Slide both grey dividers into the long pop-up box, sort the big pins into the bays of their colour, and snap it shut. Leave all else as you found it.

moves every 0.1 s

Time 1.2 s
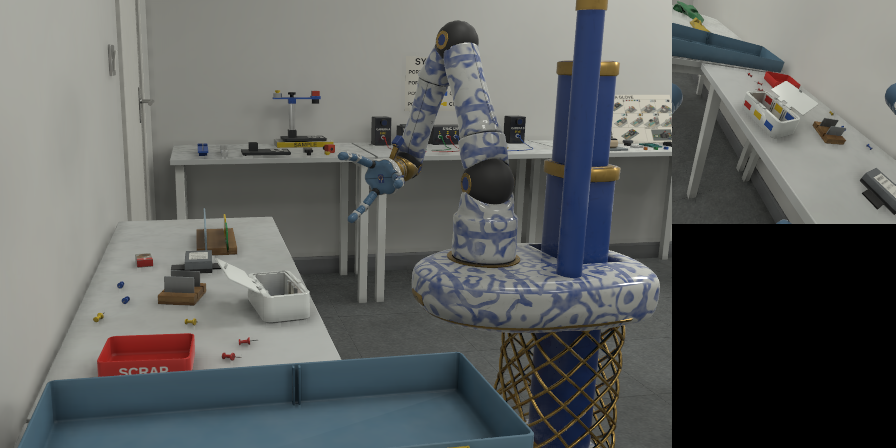C513 R519569640454507412413515547142t500418647i571541647m429541647e571490671

hold
B503500500
B510499500
B520498500
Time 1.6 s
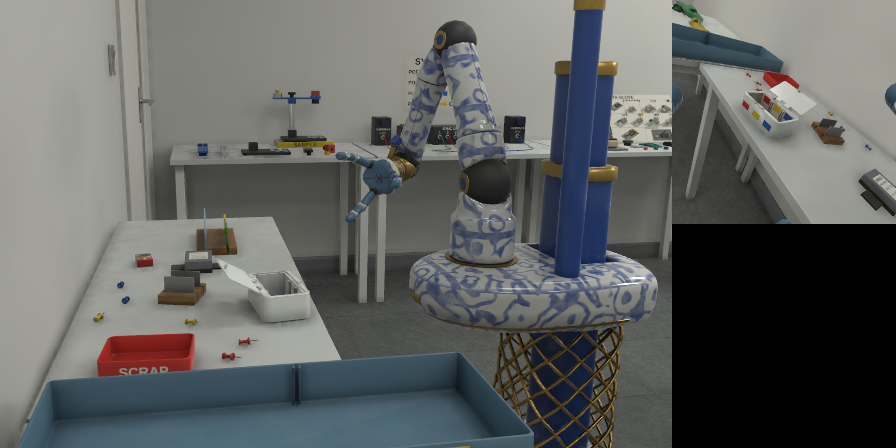C513 R517568639453507412413515547142t500418647i571541647m429541647e570490671

B530496500
B538495500
B543495501
B547495501
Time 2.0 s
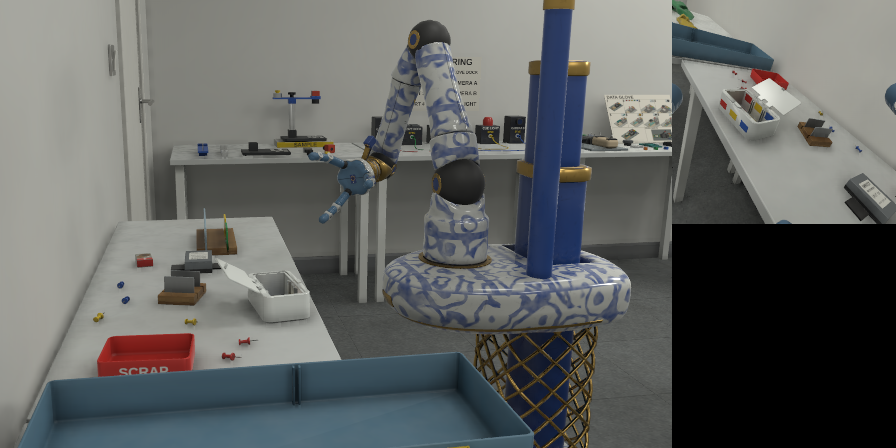C513 R500569637454507412413515547142t500418647i571541647m429541647e555490669

B548495501
B546495500
B541495500
B534496500
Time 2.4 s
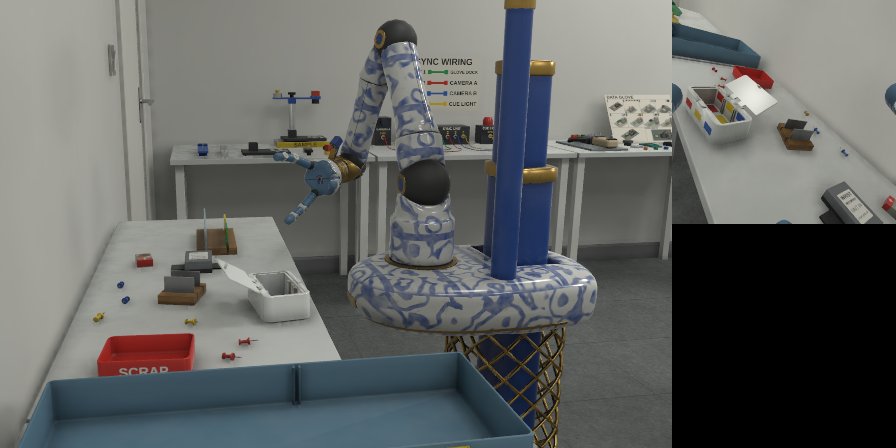C513 R484569635454507412413515547142t500418647i571541647m429541647e536490666

B526497500
B517498500
hold
hold
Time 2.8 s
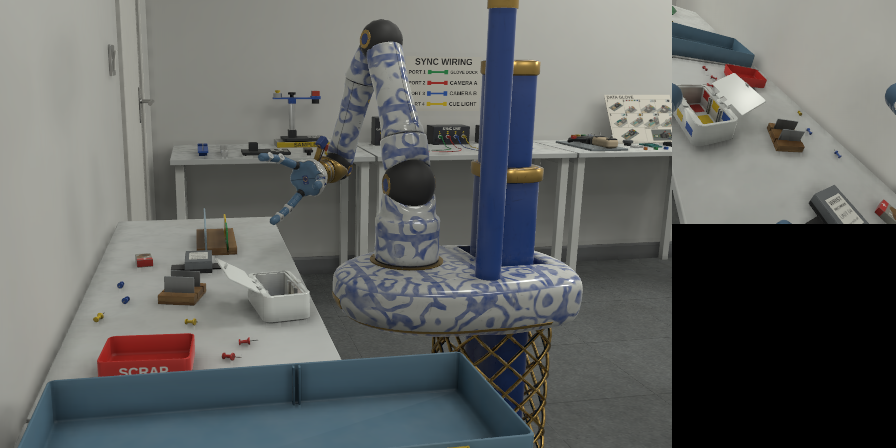C513 R476569634454507412413515547142t500418647i571541647m429541647e528490665

hold
hold
R499498499500500499500
R495489493502502495500t500506500i495497500m505497500
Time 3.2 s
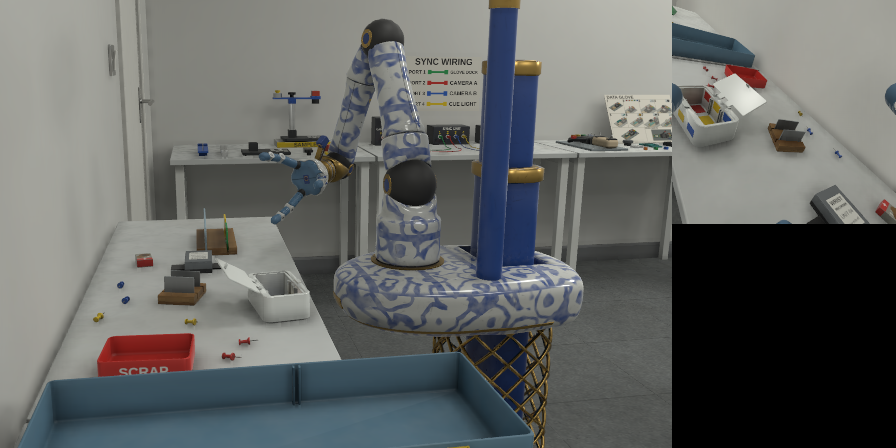C513 R476568633454508412413516547142t500418647i570541647m430541647e528490665

R489480485505503490500t500512500i490494500m510494500
R484477476507504486500t500511500i490494500m510494500
R480479472507506484500t500509499i491495499m509495499
R478483469506508484500t500506500i491495500m509495500
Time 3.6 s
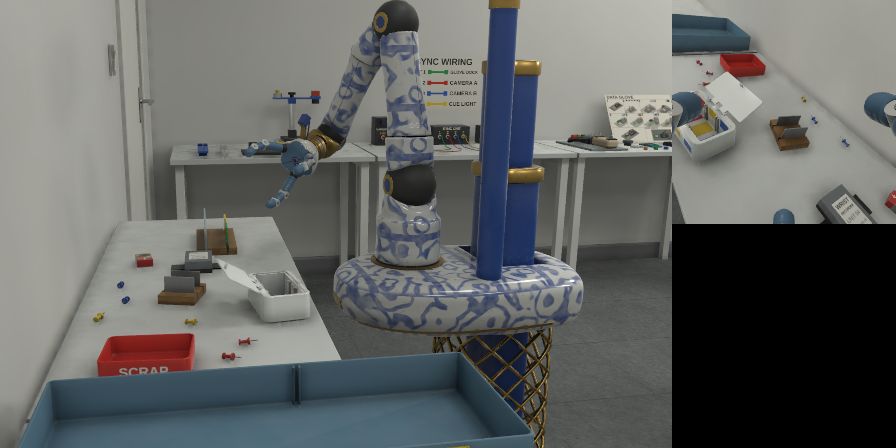C513 R469560624451527417422529555117t500433647i557533647m443533647e534482641

R477487467506508484500t500505500i490495500m510495500
R476491465506509485500t500506500i490494500m510494500
R475494465507510485500t500507500i490494500m510494500
R475497465507511486500t500508500i490494500m510494500
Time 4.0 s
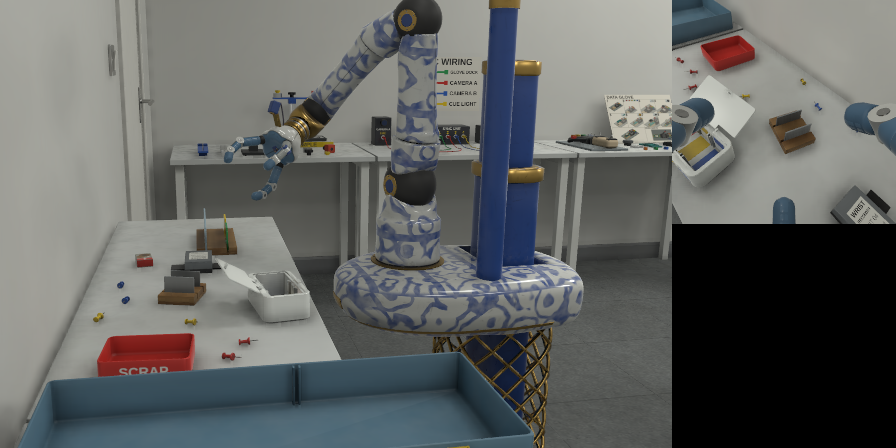C513 R459558610449546427437538568094t500441647i545526647m455526647e543480619

R475500465507512486500t500508500i490494500m510494500e516506466
R475504465506512487500t500508500i490494500m510494500e513506473
R475507466507513487500t500508500i490494500m510494500e508505482
R476510467507514487500t500508500i489494500m511494500e504503489
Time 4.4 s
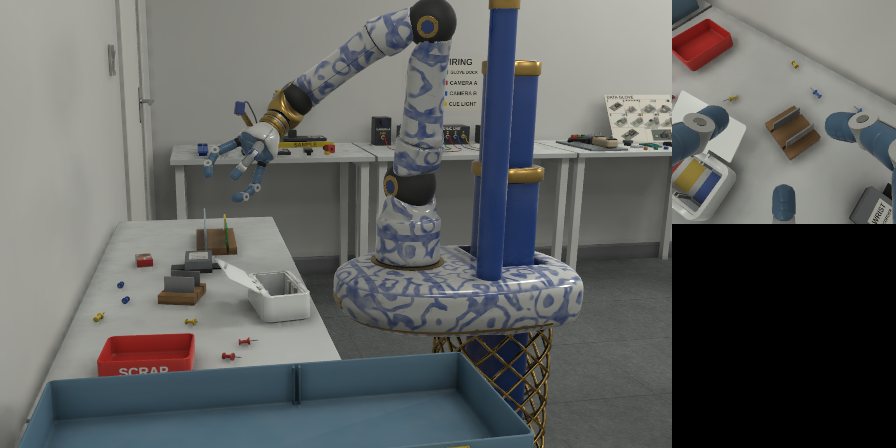C513 R449560596449563442458541581068t500451647i533519647m467519647e548483608

R476513467507514488500t500511500i489494500m511494500e498501493
R477518468507515490500t500512500i489494500m511494500
R478522470507516490500t500512500i495497500m505497500
R481525473507516491500t500512500i496497500m504497500e479500496
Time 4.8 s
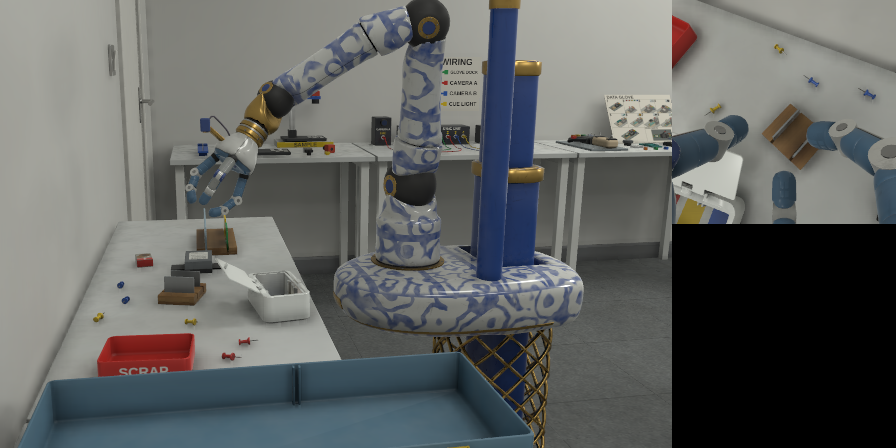C513 R441568585449575458480537591044t500464647i523513647m477513647e545483607

R482525476507515493500t500512500e480506477
R487524481506513495500t500507498i489493496m511493496
R492522487504510496500t500502500i499500500m501500500
R496513495502506497500t500502500
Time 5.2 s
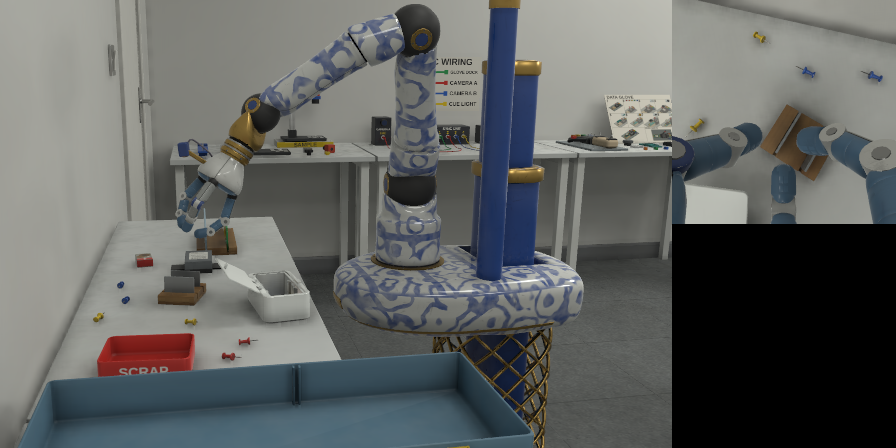C513 R435578578450582474500530595027t500474646i517509645m483509645e538487594

hold
R500500500
hold
R499501500t500502500i499499500m501499500
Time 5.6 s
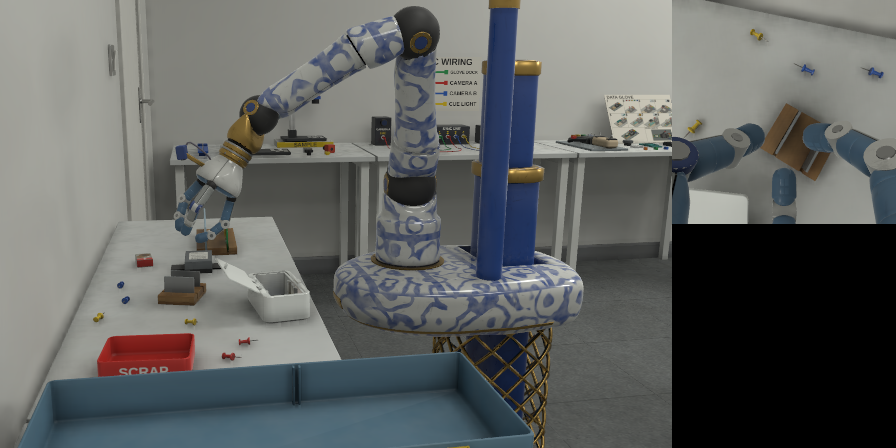C513 R435579577450583476503529596032t500476646i520512647m480512647e538488592

R496508499503500496500t500504499i494496498m506496498
R492518498507501492500t500501501i499499500m501499500
R488527497510502488500
R487530497511502486500t500499501
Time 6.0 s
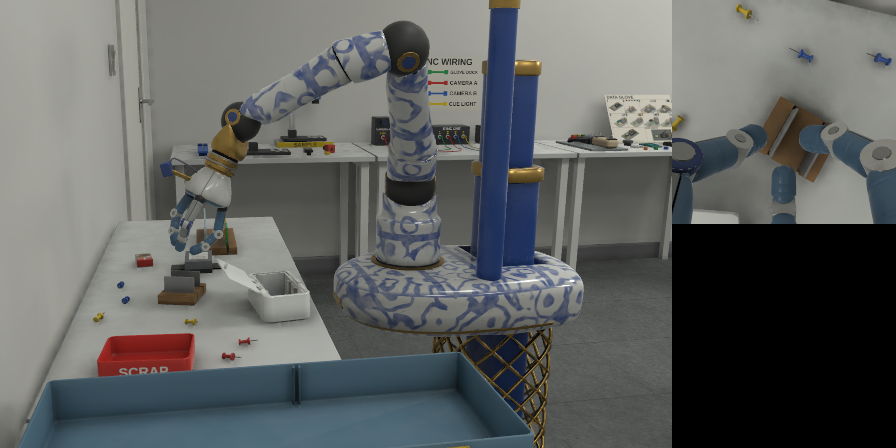C513 R432586577459590484507521598027t500478647i518510647m482510646e532495580

R488532498510502487500
R490532498509501489500
R494527499505501493500
R498521500
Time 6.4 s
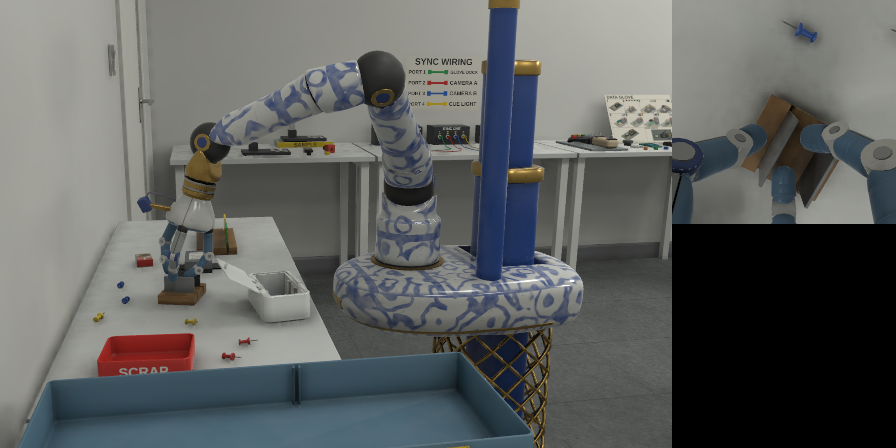C513 R428599576473596496511507599028t500478647i519511647m481511647e521508568

R500511500500500500500
hold
R500500500500500500500
hold
Rt500504500i497499500m503499500
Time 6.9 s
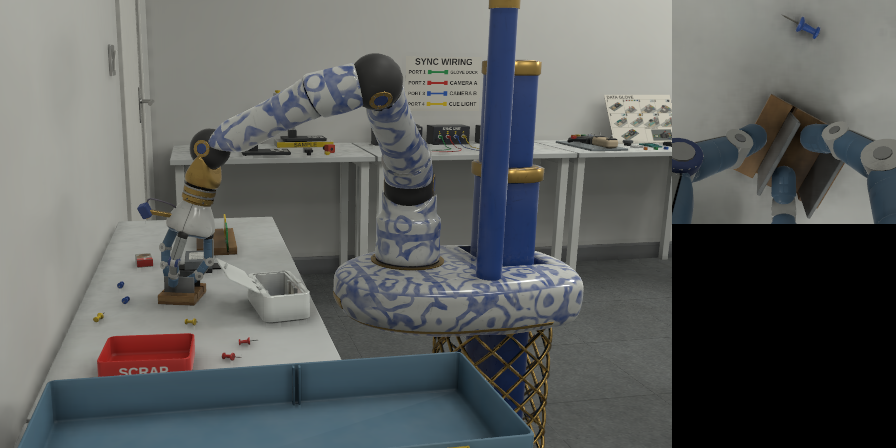C513 R428602577474596496511507599028t500478647i519511647m481511647e519509568

Rt500506500i495497500m505497500
Rt500506500
Rt500506500i495497500m505497500
Rt500506500i495497500m505497500
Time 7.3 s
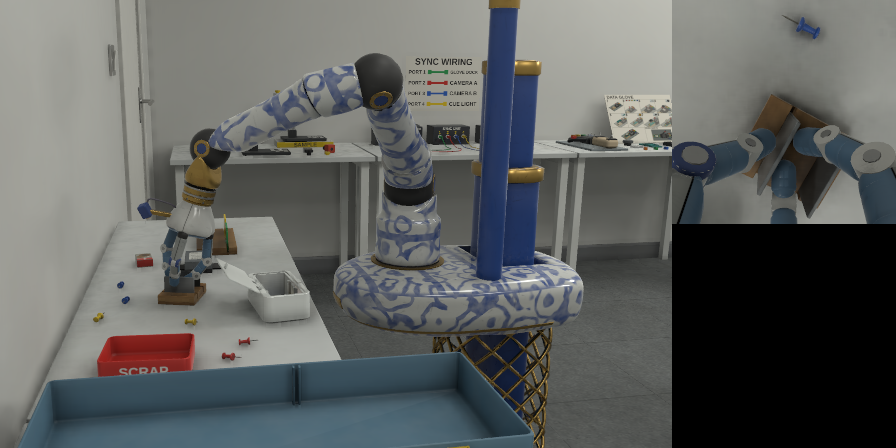C513 R428602577474596496511507599014t500486647i513508647m487508647e519509568

Rt500506500i495497500m505497500
Rt500507499i495497499m505497499
Rt500505499i495497499m505497499
Rt500501499i499499499m505497499
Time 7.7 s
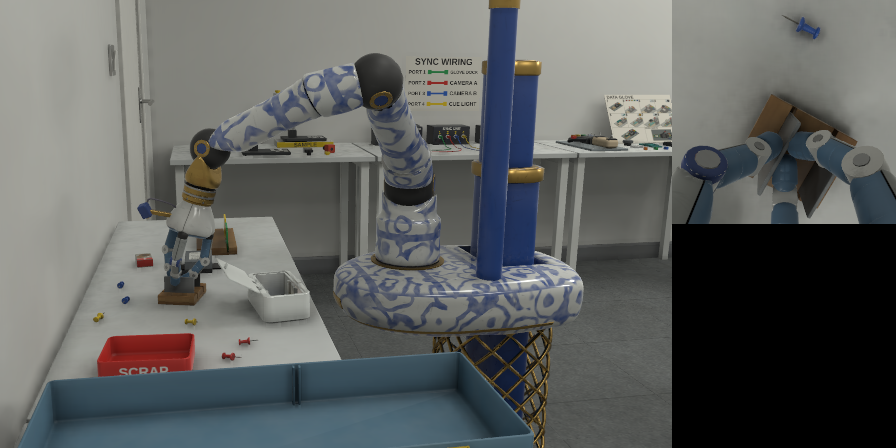C513 R428602577474596496511507599005t500490648i509506647m491506647e519509568

Rm505496500
Rt500504498i498498499m501498499
Rt500509496i493495496m505496496
Rt500513494i488493493m509493492
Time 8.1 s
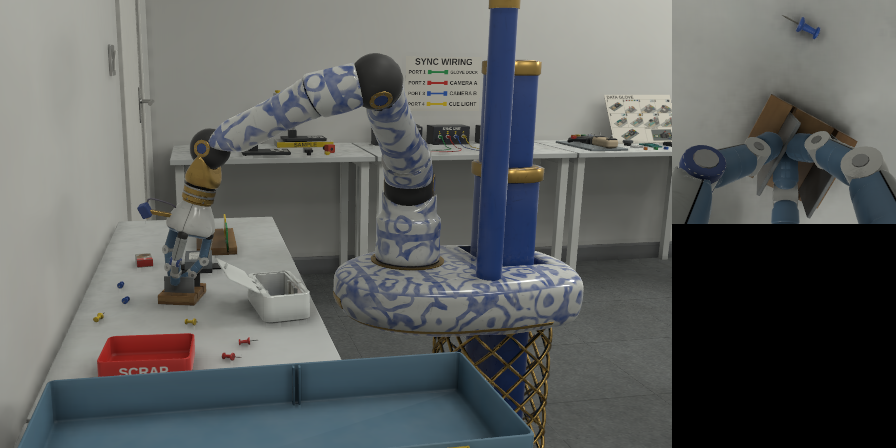C513 R428602577474596496511507599002t500490647i507505646m494505647e519509568

Rt500514493i487491492m512491491
R500498500i489491493
R500491500t500512494
R500482500
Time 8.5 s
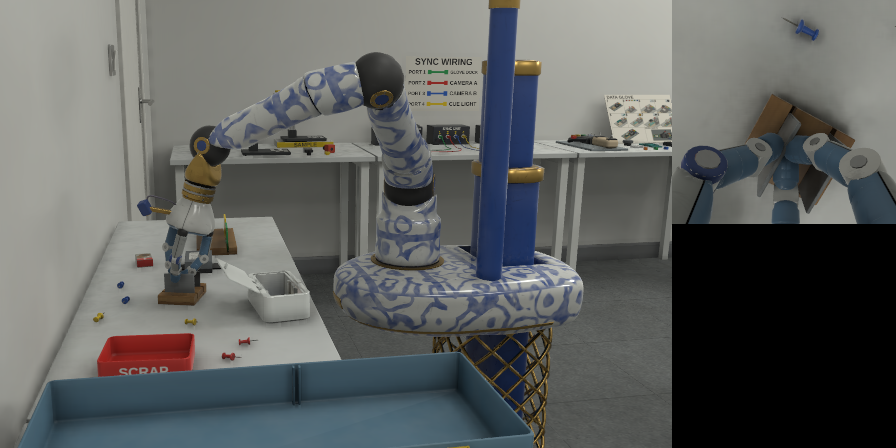C513 R428599576474596496511507599000t500491647i506505646m494505646e520509568

R500479500
R500481500
R500488501
hold
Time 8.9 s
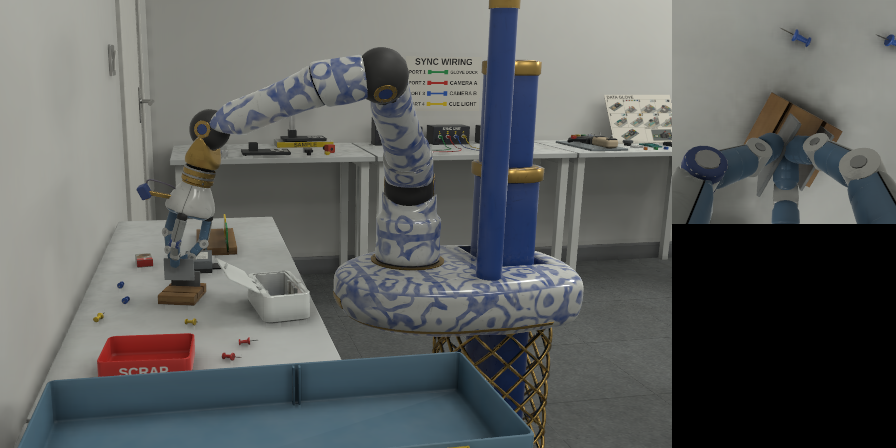C513 R429593577474596496511507599000t500491647i506505646m494505646e522507569

hold
Ri491491493m511490492
hold
Re501507493
Ri488492493m512492492e502516484
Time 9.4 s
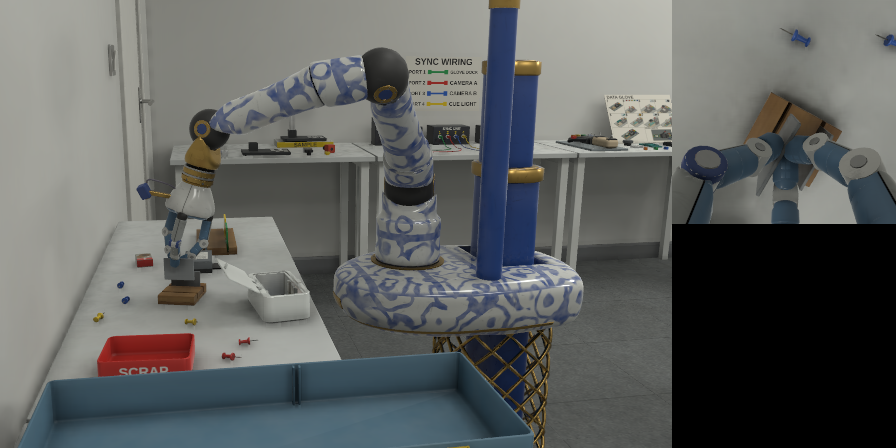C513 R428593577473596496511507599000t500491647i506505645m494505646e522508568

Re502523479
R501498499500499500500e504522481
R504489499497497504500e512504493
R508477500494495509500
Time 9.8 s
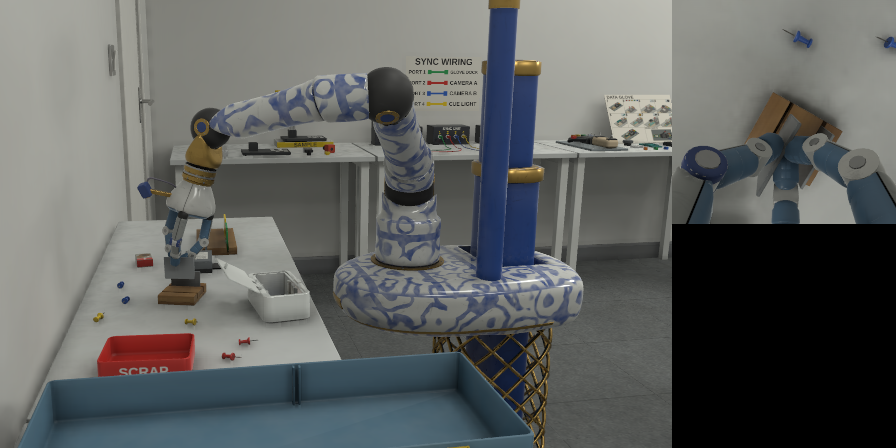C513 R429592576473596496510507599000t500491647i506505646m494505646e525514562

R515467501492492512500
R522463499492491514500
R532463498493490513500
R541467497495489510500e557479526
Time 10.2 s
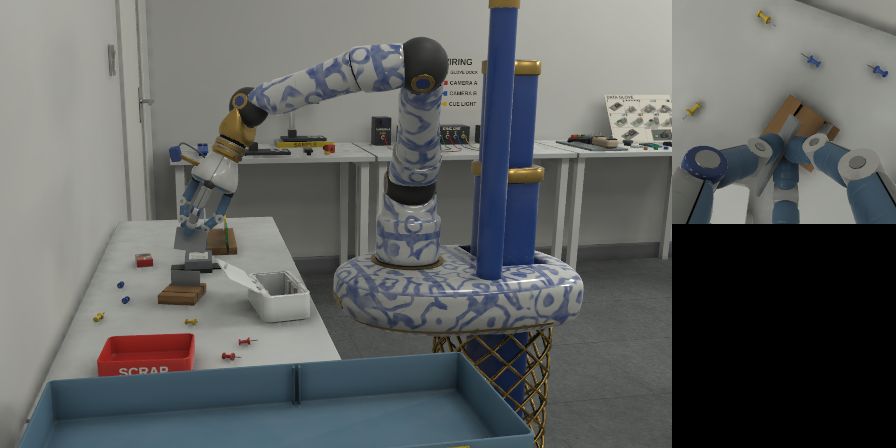C513 R437577575456587480494520598000t500491647i506505646m494505646e542501572

R548476496498489505500i489492492e556491518
R552485494501489501500e553502510
R554497494505489496500
R553508493509490492500e538518494
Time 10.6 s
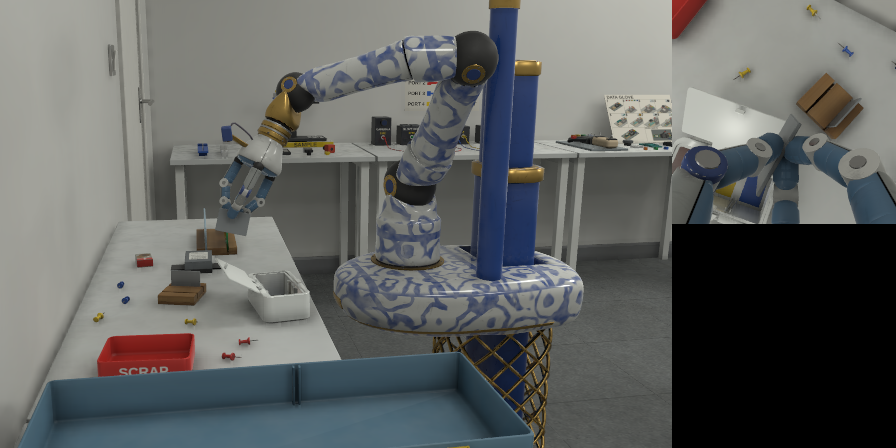C513 R459570574457586472478520596000t500491647i506505646m494505646e564500578

R545517494512491489500e525523483
R536523494514492488500e513524479
R526527496512493490500e506522480
R519527497509494493500e503517486
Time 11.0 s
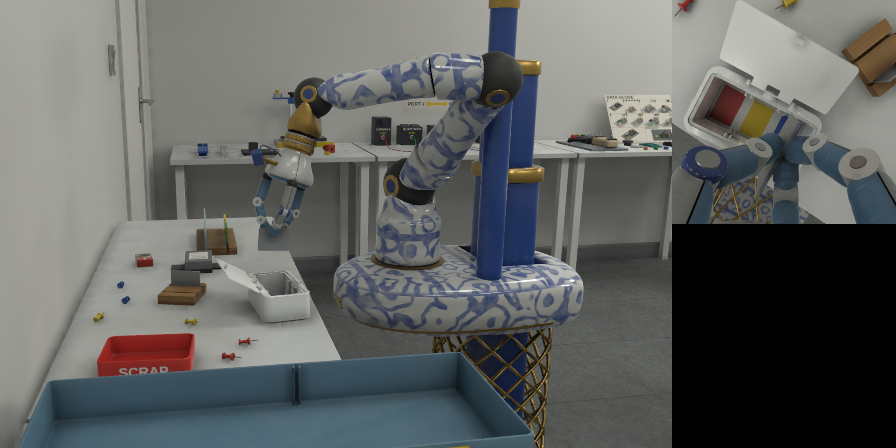C513 R475579572472594484469507595000t500491647i506505646m494505646e573509571

R510517499505497496500
R504506500502499498500
hold
R500500500
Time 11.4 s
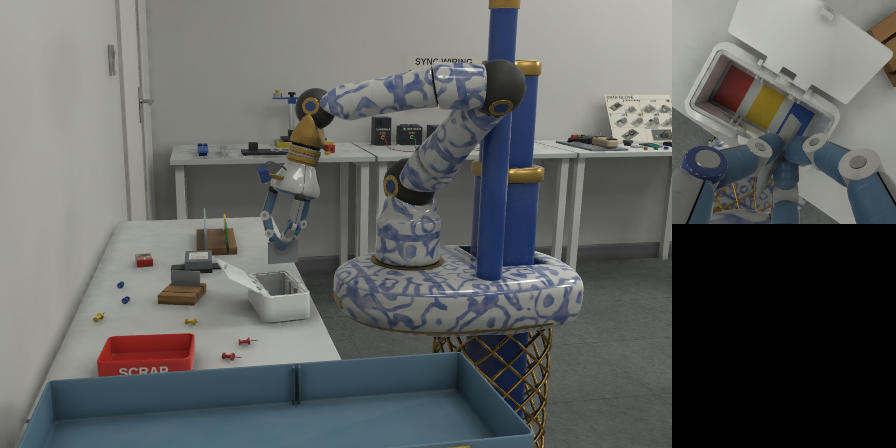C513 R478583572475596487466504594000t500491647i506505646m494505646e573512570

R499501500
R494506500
R490511500499500499500
R490513500
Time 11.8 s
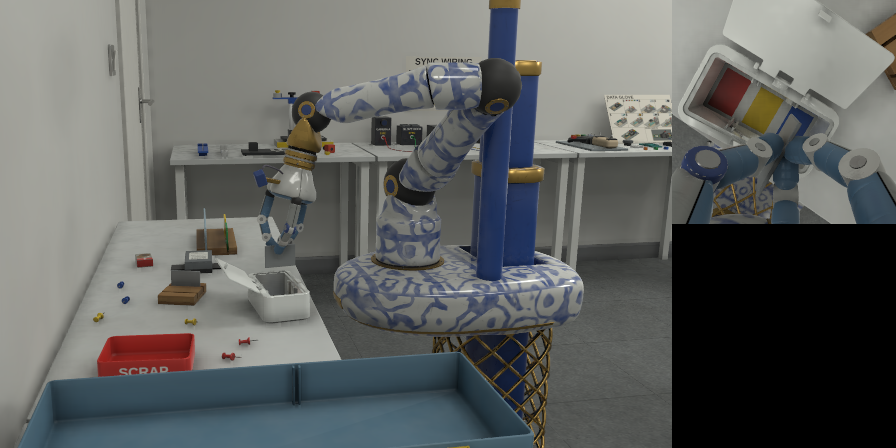C513 R476585571476596487466504594000t500491647i506505646m494505646e570511569

R494512501499501499500
R497510500
R499508500
R500505500
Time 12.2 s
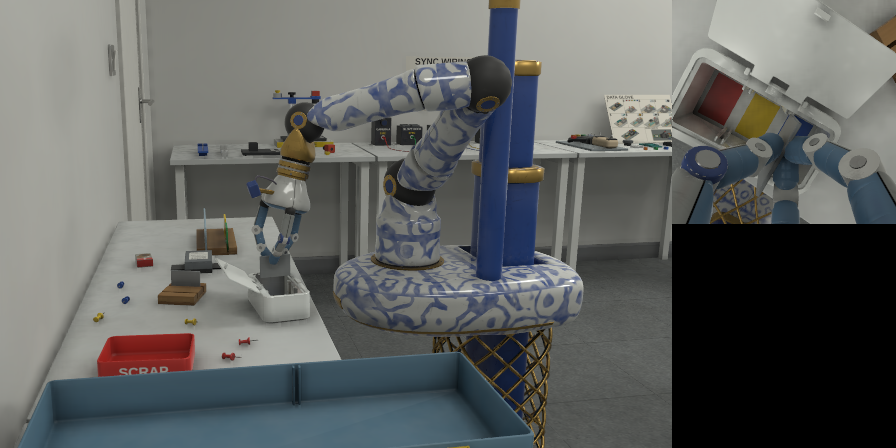C513 R474590571477596486467506594000t500491647i506505646m494505646e567510568

hold
hold
hold
R500502500499500501500
R499506501
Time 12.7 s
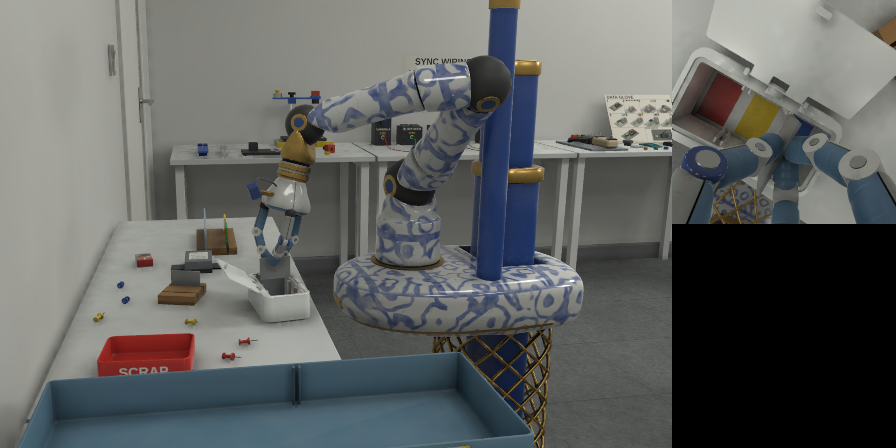C513 R474591571476596486467506594000t500491647i506505646m494505646e567510568

R500509501
R500512500
R500516500e496504495
R500519500e494504494
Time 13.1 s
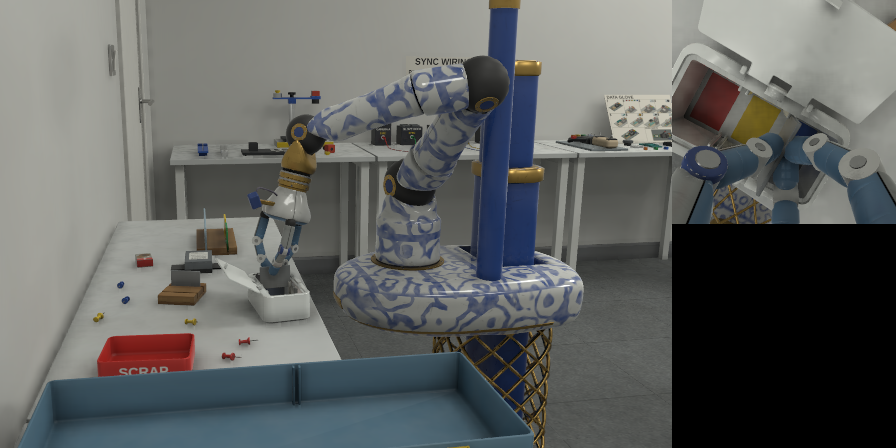C513 R474596572476596485467506594000t500491647i506505646m494505646e565510567

R500518500e494503495
R500515500e495502496
Re497502498
R500503500
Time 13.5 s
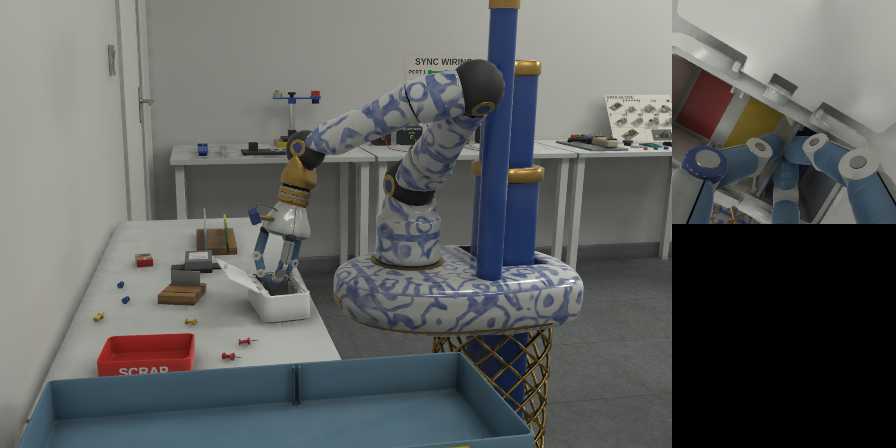C513 R474602572476596486467506594000t500491647i506505646m494505646e563512565

hold
hold
Rt500509495i491494494m509493494
Rt500503498i497498498m503498498
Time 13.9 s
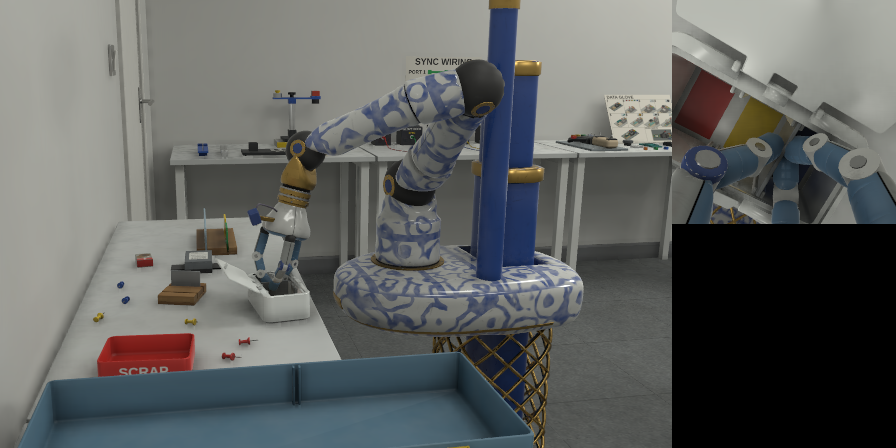C513 R474602572476596485467506594001t500491647i506505646m494505646e563512565

Rt500499500i501500500m499500500
R500500500t500499500i501501500m499501500
Rt500499500i501501500m498501500
Rt500498500i502501500m497501500
Rt500496500i503501500m495502500
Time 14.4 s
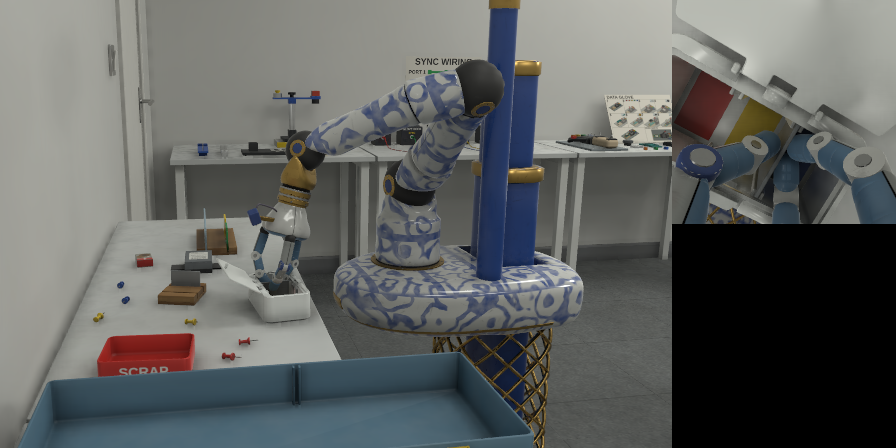C513 R474602572476596486467506594005t500488647i508507646m493506646e563512565

Rm495502500
hold
Rm496502501
R500499500m496502501
R500494500m495502501
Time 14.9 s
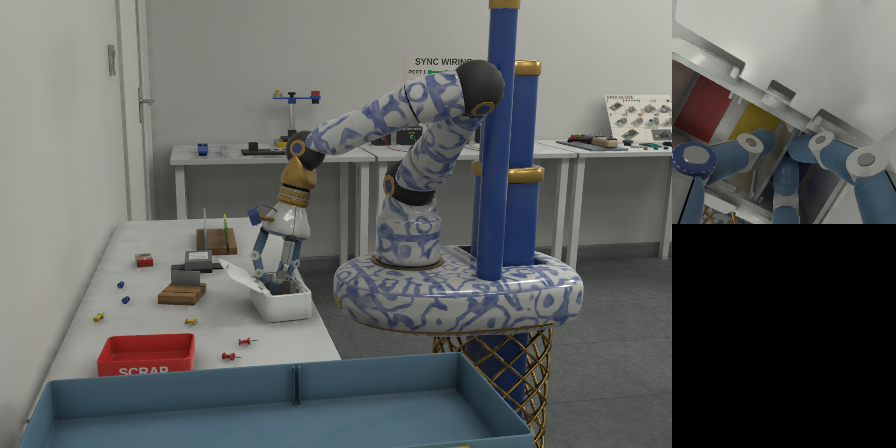C513 R474602572476596486467506594010t500485647i509507645m490508645e563512565

R501487502499500501500m496502501
R504478507498502501500m499500501
R504471514496506502500t500500499i501500500m501499500
R489473522494510503500i502500500e498492507
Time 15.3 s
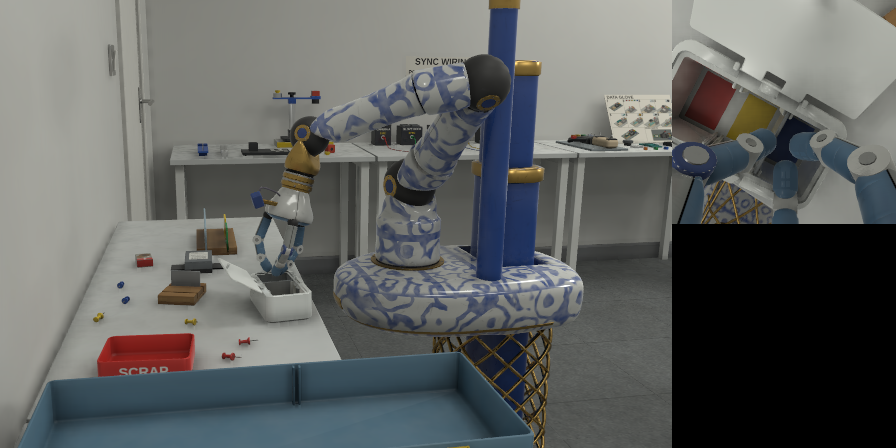C513 R475594574474595483470508595013t500485647i510507646m487509646e567509569

R471479528493513504500m501499500e477490501
R457488525493514507500i502500501
R454495518492514510500
R451501511493514510500t500501500m500499500e464495498
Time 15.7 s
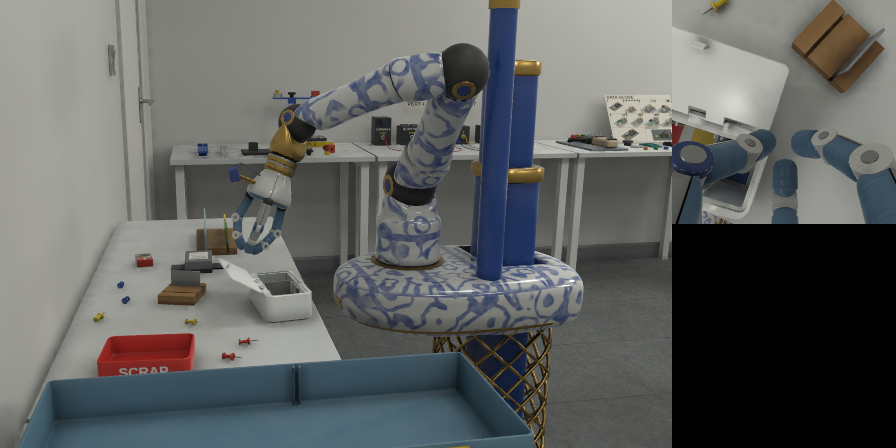C513 R462588583464591480485516598014t500485646i512507646m488508646e555504570

R449504507494514509500e461501494
R454506501495512507500e465505492
R463506497495510505500e472507493
R479504496497506503500
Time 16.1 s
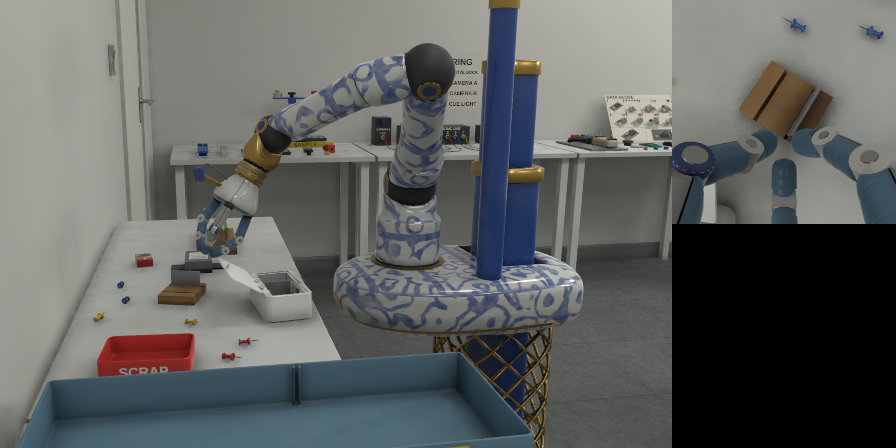C513 R440590585451585480503525597013t500486646i513507647m488507646e541505567

R492502498
hold
hold
R495503500502500496500t500497500i502501500m497501500
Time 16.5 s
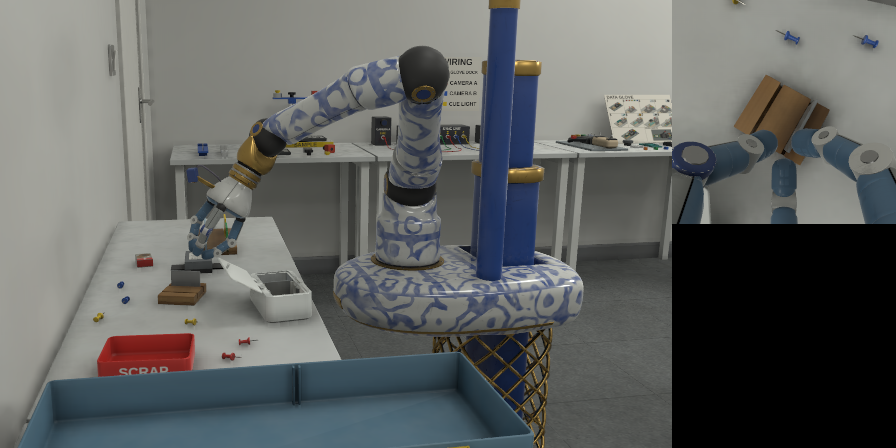C513 R438590584449584480504525597013t500486646i513507647m488507646e539506567

R489506502505501491500t500492500i506504500m493504500
R484509503508502488500
R484510504509502487500
R484513504509502486500i502501500
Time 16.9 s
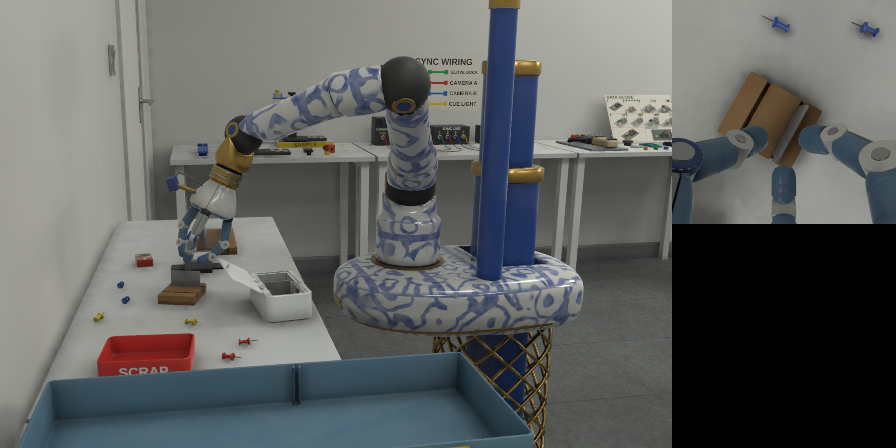C513 R433594585462592490509515598027t500478646i518511647m481511646e529512563

R486516504507501488500
R491517503505501492500
R496516502
R499510500
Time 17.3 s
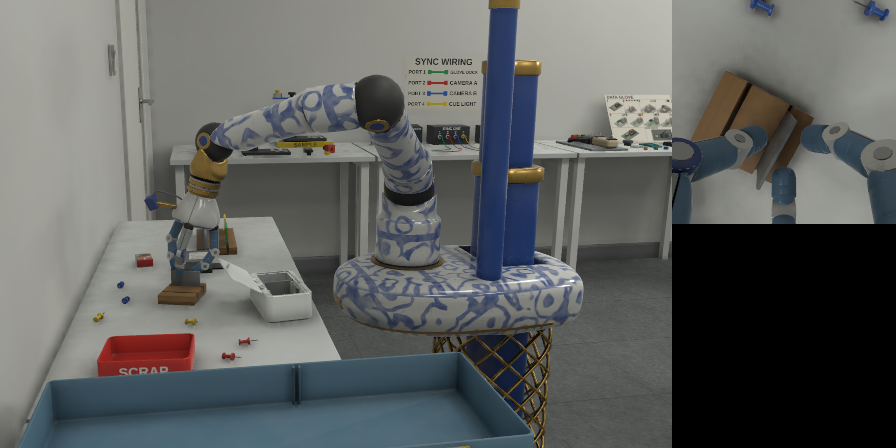C513 R429601587474597498512506599028t500478646i519511647m481511646e519519560

R501504500
hold
hold
Rt500502500i497498500m502499500
